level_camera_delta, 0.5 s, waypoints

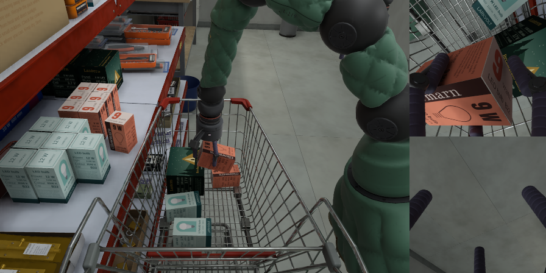R 512 383 937, 0 100 0, -100 0 6, 102. L 24 656 762, -1 100 0, -100 -1 3, 73. Camera 1474, 1 60 80, 100 -2 0

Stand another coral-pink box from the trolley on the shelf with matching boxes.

R500500500500500500500 L391333559502501563498
